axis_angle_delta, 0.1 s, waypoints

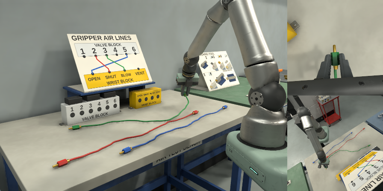R 150 -514 957, -4 -42 -91, -100 7 0, 17. Base. Camera 594 714 1262, -17 -96 -24, -99 17 0

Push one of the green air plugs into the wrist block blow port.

position: 5.0 0.1 -0.3; rotation: 0.00 -0.01 1.00 13.4; gripper: 0.0
base: 0.1 0.0 -0.1
